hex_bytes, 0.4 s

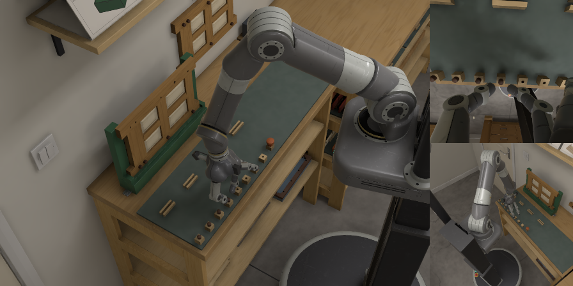R -27 1436 1062, 12 99 -8, 56 0 83, 24, tips 0 -25 176, 30 125 157, 0 22 178, -30 124 157. Base. Camera 1505, -4 75 66, 100 5 0

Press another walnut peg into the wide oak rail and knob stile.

8077FF82F800800800D89800800800800800800800800800800800800800800800
